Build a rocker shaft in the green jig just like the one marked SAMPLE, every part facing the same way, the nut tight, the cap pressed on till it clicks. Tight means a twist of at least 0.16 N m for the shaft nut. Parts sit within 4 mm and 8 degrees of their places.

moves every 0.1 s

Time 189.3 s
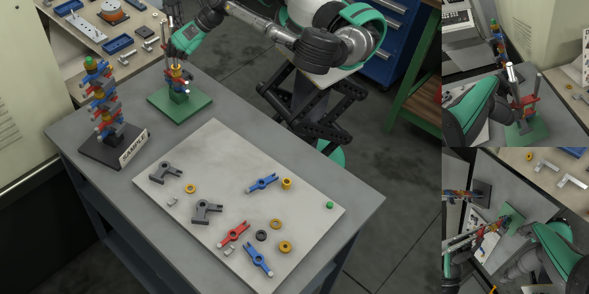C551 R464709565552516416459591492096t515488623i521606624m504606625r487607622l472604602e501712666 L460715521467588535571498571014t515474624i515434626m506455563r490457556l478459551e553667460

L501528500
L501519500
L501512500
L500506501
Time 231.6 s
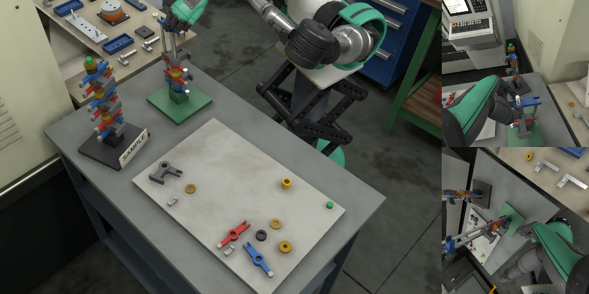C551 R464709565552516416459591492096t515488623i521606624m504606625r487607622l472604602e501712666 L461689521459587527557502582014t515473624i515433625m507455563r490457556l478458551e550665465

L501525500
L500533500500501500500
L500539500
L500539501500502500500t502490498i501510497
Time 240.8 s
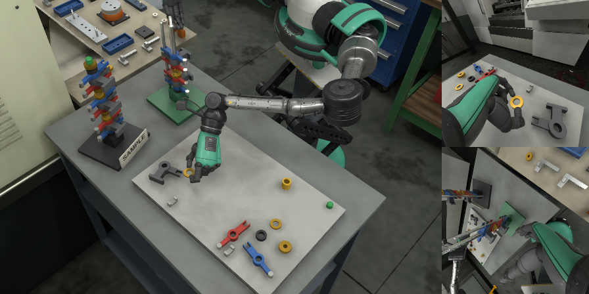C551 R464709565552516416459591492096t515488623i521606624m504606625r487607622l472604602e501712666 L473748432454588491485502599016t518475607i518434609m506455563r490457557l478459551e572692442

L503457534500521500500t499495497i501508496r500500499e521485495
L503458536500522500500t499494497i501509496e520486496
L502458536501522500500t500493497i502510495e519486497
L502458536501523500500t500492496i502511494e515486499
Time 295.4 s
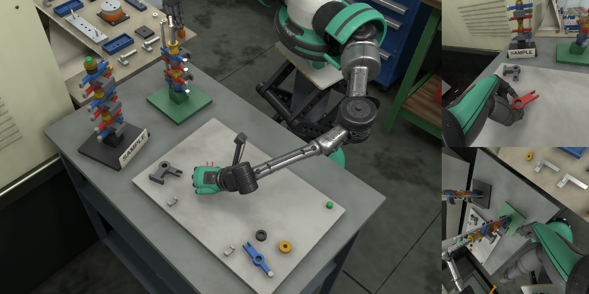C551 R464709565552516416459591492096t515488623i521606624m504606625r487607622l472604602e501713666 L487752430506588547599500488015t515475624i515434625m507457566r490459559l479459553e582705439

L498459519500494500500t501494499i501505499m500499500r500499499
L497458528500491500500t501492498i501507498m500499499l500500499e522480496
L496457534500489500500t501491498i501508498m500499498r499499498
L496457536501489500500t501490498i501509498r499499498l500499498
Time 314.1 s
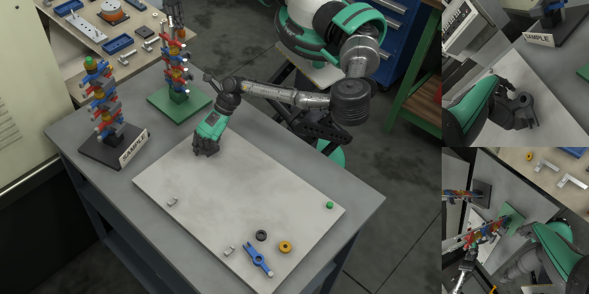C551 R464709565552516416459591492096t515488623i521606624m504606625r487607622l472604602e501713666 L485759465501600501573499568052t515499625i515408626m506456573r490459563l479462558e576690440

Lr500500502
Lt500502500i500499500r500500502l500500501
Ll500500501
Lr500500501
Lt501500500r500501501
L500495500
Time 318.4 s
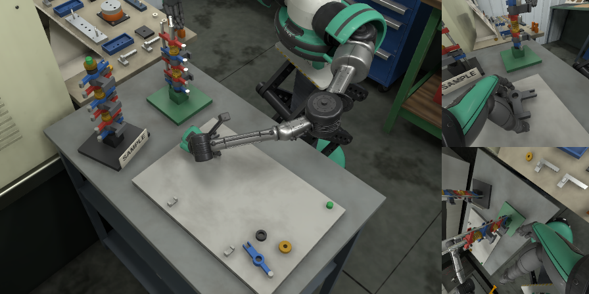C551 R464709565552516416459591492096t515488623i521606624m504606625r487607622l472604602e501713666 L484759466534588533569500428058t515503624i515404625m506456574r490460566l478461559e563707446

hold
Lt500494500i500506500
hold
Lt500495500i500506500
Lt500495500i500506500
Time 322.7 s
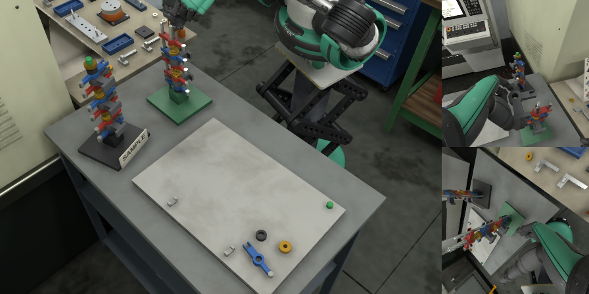C551 R464709565552516416459591492096t515488623i521606624m504606625r487607622l472604602e501713666 L468674512465588531564499577044t515494624i514415625m506455563r490457556l478458550e569648465

L484502517
L493499507500500501500
L500498501
hold
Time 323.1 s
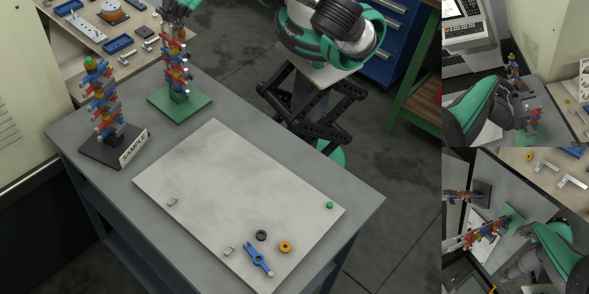C551 R464709565552516416459591492096t515488623i521606624m504606625r487607622l472604602e501713666 L464674517464588531564500577044t515494624i514415625m506455563r490457556l478458550e564648469

hold
L500499500
hold
hold
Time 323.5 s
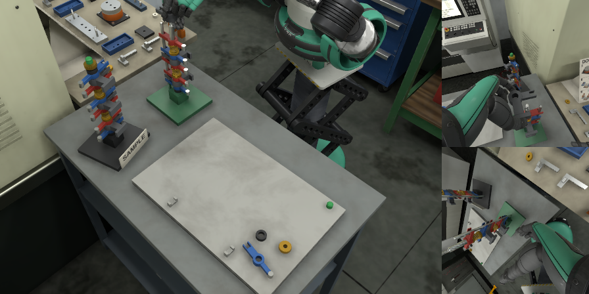C551 R464709565552516416459591492096t515488623i521606624m504606625r487607622l472604602e501713666 L464675517464588531564500577044t515494624i514415625m506455563r490457556l478458550e564648468

hold
L500499508501500501500
L498500515502500502500
L497501519502501502500
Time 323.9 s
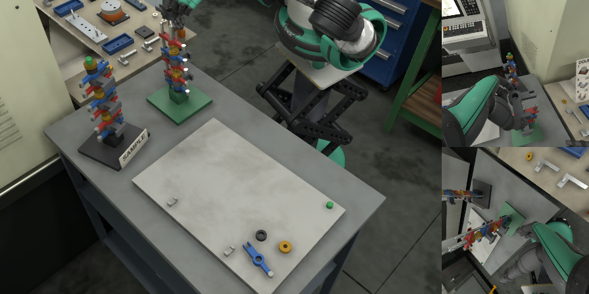C551 R464709565552516416459591492096t515488623i521606624m504606625r487607622l472604602e501713666 L463675521463587532564499577044t515494624i514415625m506455563r490457556l478458550e563647470

L497501517503501502500
L499504510502501502500
L501508503
L501512499
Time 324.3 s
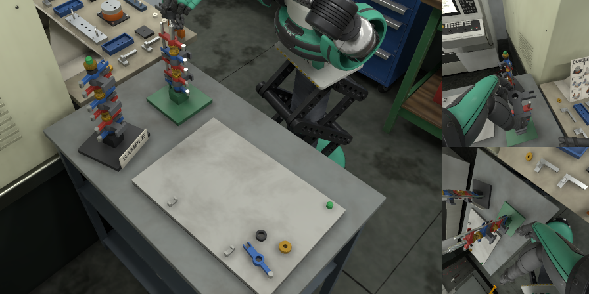C551 R464709565552516416459591492096t515488623i521606624m504606625r487607622l472604602e501713666 L463678525461586534565499576044t515494624i514415625m506455563r490457556l478458550e561648470

L501514499e500501498
L500515500e500501499
L501515500e499502498
L501515499e499504497
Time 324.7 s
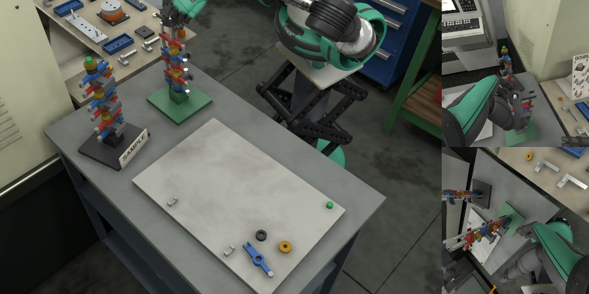C551 R464709565552516416459591492096t515488623i521606624m504606625r487607622l472604602e501713666 L463685525461586534565499576044t515494624i514415625m506455563r490457556l478458550e561649469

L501512497e500503497
L501507498
hold
hold
hold
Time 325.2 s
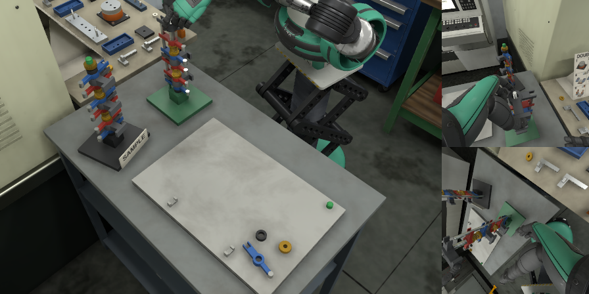C551 R464709565552516416459591492096t515488623i521606624m504606625r487607622l472604602e501713666 L463687524461586534565499576044t515494624i514415625m506455563r490457556l478458550e561650468

hold
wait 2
L501505500
L501512500
L500516500
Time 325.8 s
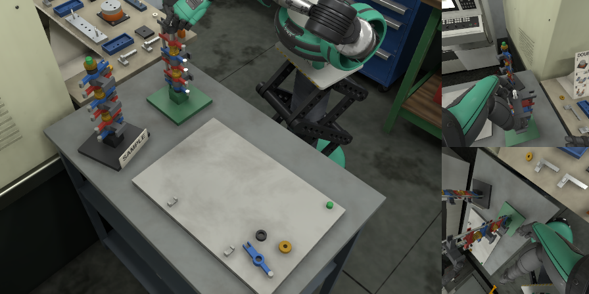C551 R464709565552516416459591492096t515488623i521606624m504606625r487607622l472604602e501713666 L463689524461586534565499576044t515494624i514415625m506455563r490457556l478458550e561651468

L500516501
L500513501t501476498
L501510501
L501505500
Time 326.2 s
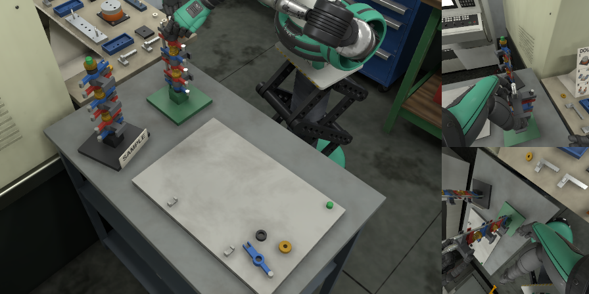C551 R464709565552516416459591492096t515488623i521606624m504606625r487607622l472604602e501713666 L462696524461586534565499576044t515494624i514415625m506455563r490457556l478458550e559652467

hold
hold
hold
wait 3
L501499500t501488500i501512500
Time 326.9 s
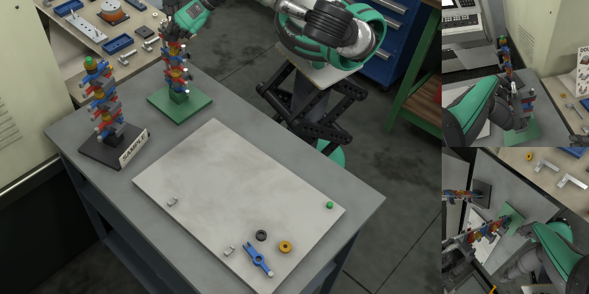C551 R464709565552516416459591492096t515488623i521606624m504606625r487607622l472604602e501713666 L462697524461586534565499576044t514494624i514415625m506455563r490457556l478458550e559652467

Lt501500500i500501500
Lt500501500i500499500
Lt500501500i500499500
Lt500501500i500498500
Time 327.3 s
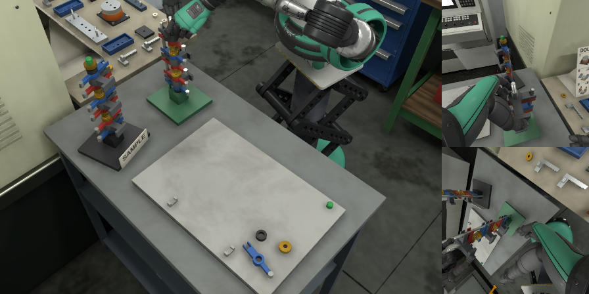C551 R464709565552516416459591492096t515488623i521606624m504606625r487607622l472604602e501713666 L462697524461585534565499576048t514496624i514413625m506455563r490457556l478458550e559652467

L500500500t500502500i500498500
Lt501507500i501492500m500501504r500500503l500501503
Lt501505500i501494500m500501506r500501504
Lt501502500m500500506r500503504l501502506
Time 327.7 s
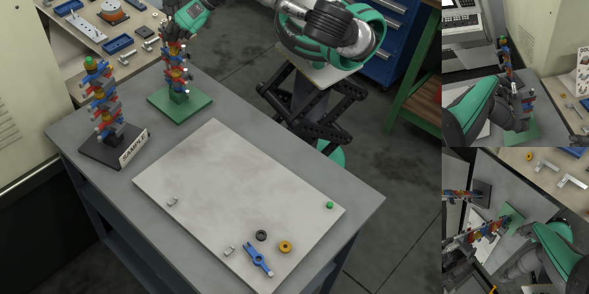C551 R464709565552516416459591492096t515488623i521606624m504606625r487607622l472604602e501713666 L462697524461586534565499576056t515502624i515406625m506456567r490458559l478459553e559652467

Lm500500506r500502505l501501503
Lm500500505r500500504
Lm500501504r500500504l500500502
hold
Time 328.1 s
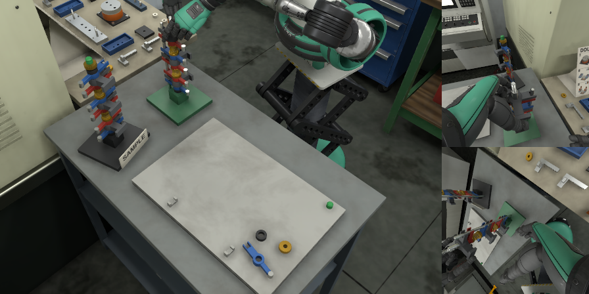C551 R464709565552516416459591492096t515488623i521606624m504606625r487607622l472604602e501713666 L462697524461586534565499576055t515501624i515406625m506457573r490460564l478461557e559652467

Lm500500501r500500502
L503494498m500500501l500500502
L508485494e510494497
L516479486e520494491
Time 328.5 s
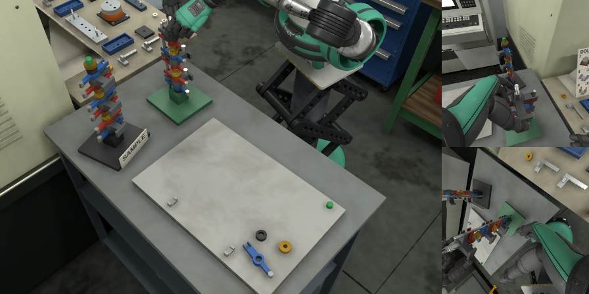C551 R464709565552516416459591492096t515488623i521606624m504606625r487607622l472604602e501713666 L464693522461586534565499576055t515501624i515406625m506457574r490460566l478461559e561652466

L525479478l501500501e529497483
L531487468
L532495460
L528506454
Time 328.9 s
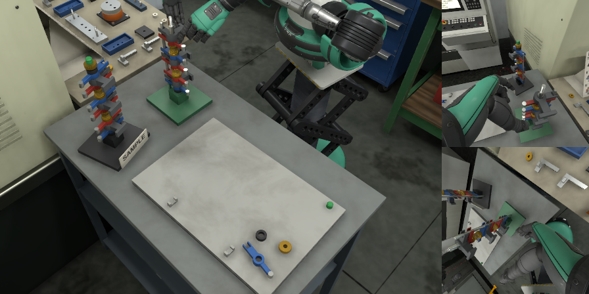C551 R464709565552516416459591492096t515488623i521606624m504606625r487607622l472604602e501713666 L477689509461585534565499576055t515501624i515406625m506457574r490460566l479461560e575653457

L522516451499501499500e537523472
L518522450e536525476
L517523449e535529478
L517522449500501499500e535531481
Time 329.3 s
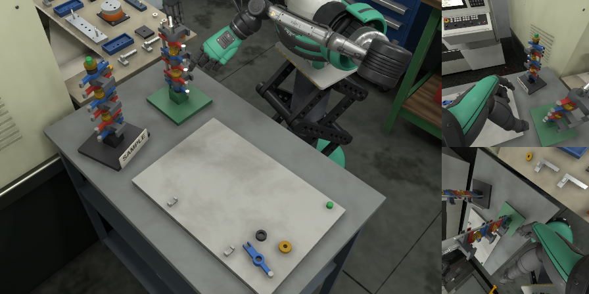C551 R464709565552516416459591492096t515488623i521606624m504606625r487607622l472604602e501713666 L484697487462586534566500575055t515501624i515406625m506457574r490460566l479461560e590664446

L517522449e535531485
L517523449499501499500e535530489
L516523449
L516522449
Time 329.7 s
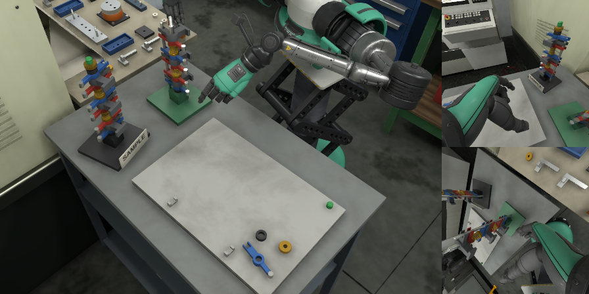C551 R464709565552516416459591492096t515488623i521606624m504606625r487607622l472604602e501713666 L491706469463586534567499574055t515501624i515406625m506457574r490460566l479461560e605677441

L516522449
L517523449499501499500
L517523449
L517522449
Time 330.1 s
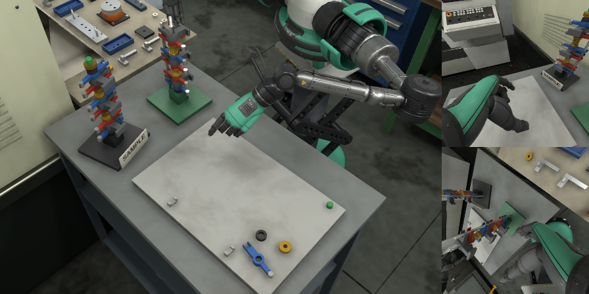C551 R464709565552516416459591492096t515488623i521606624m504606625r487607622l472604602e501713666 L498717444464587534568499573055t515501624i515406625m506457574r490460566l479461560e616688440

L517522449
L517522449499501500500
L517522449
L517522449499500499500
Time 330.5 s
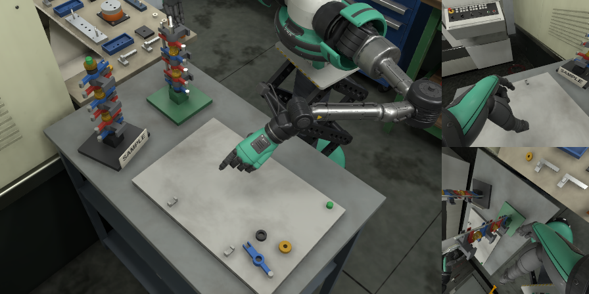C551 R464709565552516416459591492096t515488623i521606624m504606625r487607622l472604602e501713666 L505725426465587534569500572055t515501624i515406625m506457574r490460566l479461560e622694442

L516522449499500499500
L516522449
L517522449499501500500
L517522449e491497496
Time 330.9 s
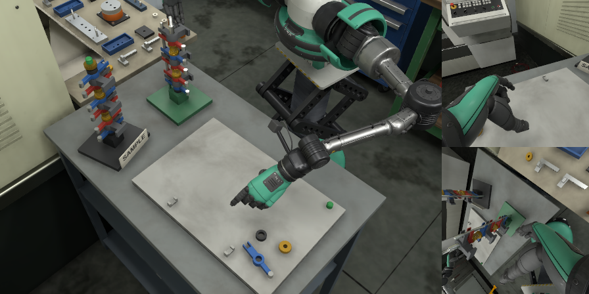C551 R464709565552516416459591492096t515488623i521606624m504606625r487607622l472604602e501713666 L512735402466588534570499572055t515501624i515406625m506457574r490460566l479461560e622696442

L517522448e486495495
L517522449499500499500e482494493
L517523449
L515520454499501499500
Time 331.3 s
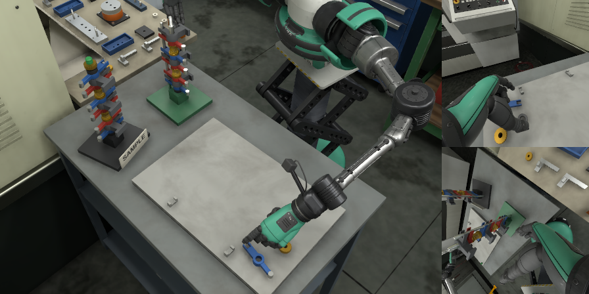C551 R464709565552516416459591492096t515488623i521606624m504606625r487607622l472604602e501713666 L519745380467588534570499571055t515501624i515406625m506457574r490460566l479461560e614694439

L512516463
L508510477499500500500
L504504490
hold
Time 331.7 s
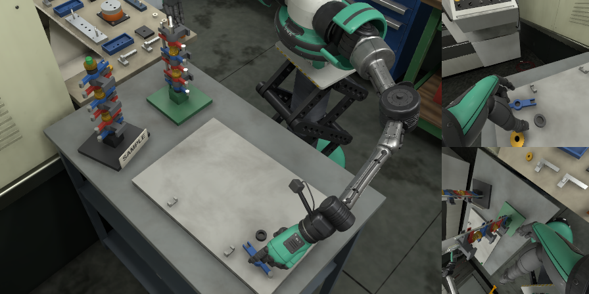C551 R464709565552516416459591492096t515488623i521606624m504606625r487607622l472604602e501712666 L522748372467588534571499571055t515501624i515406625m506457574r490460566l479461560e607695438

L500499500
hold
hold
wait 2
L496508496t500494500i500506500
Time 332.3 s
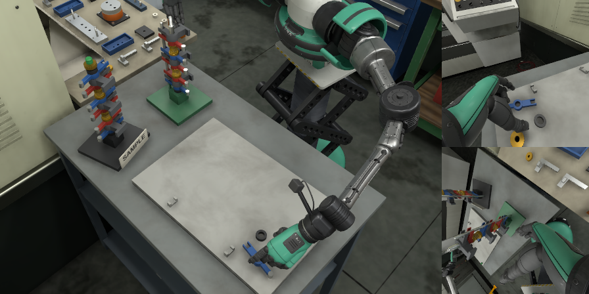C551 R464709565552516416459591492096t515488623i521606624m504606625r487607622l472604602e501712666 L522748372467588534571499571055t515501624i515406625m506457574r490460566l479461560e607695438

L492516492500501500500t500489500i500512500
L492521492t500488500i500513500
L495520494t500489500i500511500
L498518497t500496500i500505500
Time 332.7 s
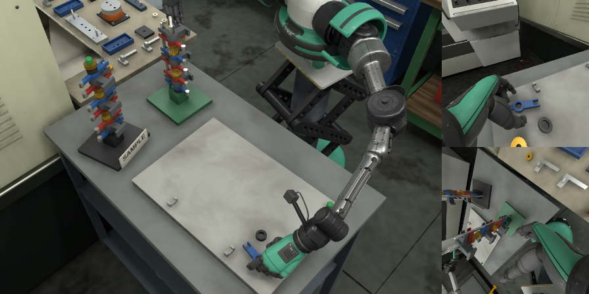C551 R464709564552516416459591492096t515488623i521606624m504606625r487607622l472604602e501712666 L519756369467588534571499570035t515488624i515420625m506457574r490460566l479461560e599699437

L500515499t500497500i500503500
L500509500t500498500e500508501
Lt500501500
Lt500495499i500507499m500500499l500500499
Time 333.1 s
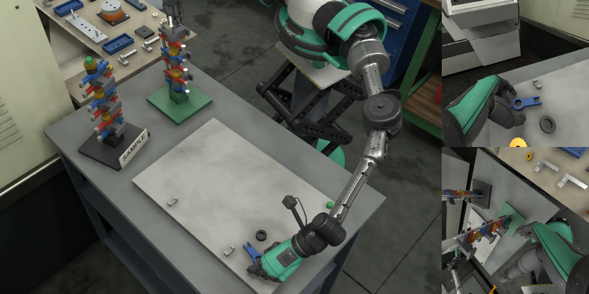C551 R464709565552516416459591492096t515488623i521606624m504606625r487607622l472604602e501713666 L519760369467588534571499570031t515485624i515422625m506457574r490460566l479461560e598702437

Lt501489498i501513498m500500497r500500497l500500497
Lt501485498i501514498
Lt500502501i500494501m500500501r500500501l500500501
Lt499508502i499489502l500500502
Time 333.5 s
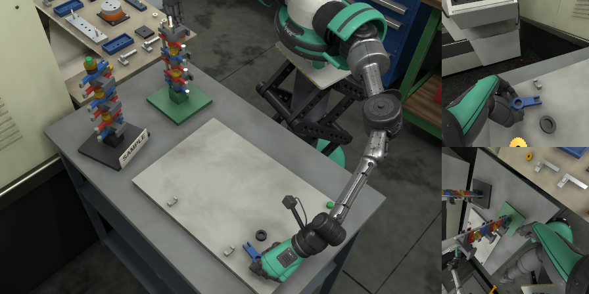C551 R464709565552516416459591492096t515488623i521606624m504606625r487607622l472604602e501713666 L519760369467588534571499570017t516477623i516432624m506457572r490460564l479461558e598702437

Lt499509501i499489501
Lt500504500i500496500
Lt500501500i500499500
Lt500499500
hold
Lt500494500i500505500
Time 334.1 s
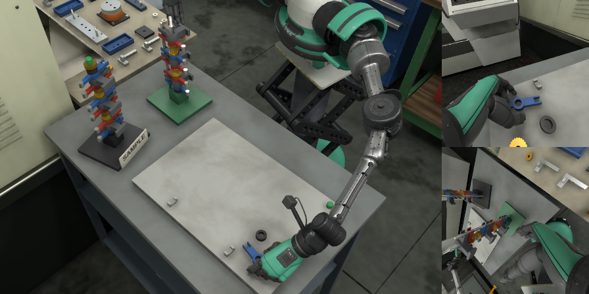C551 R464709565552516416459591492096t515488623i521606624m504606625r487607622l472604602e501713666 L519760369467588534571499570030t515484625i515422625m506457574r490460566l479461559e598701437

hold
Lt500495500i500505500
Lt500495500i500505500
Li500505500
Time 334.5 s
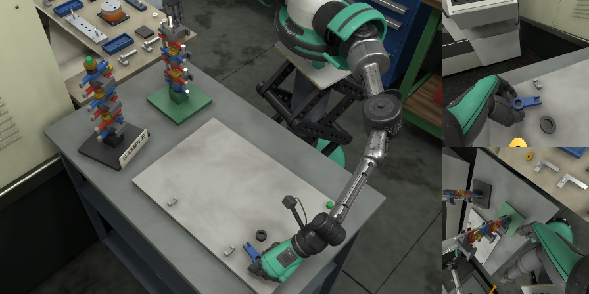C551 R464709565552516416459591492096t515488623i521606624m504606625r487607622l472604602e501713666 L519760369467588534571499570021t515478625i515428626m506457574r490460566l479461559e598701437

Lt500495500i500505500
Lt500495500i500505500
Lt500499500i500505500
L500500500t500498500i500501500
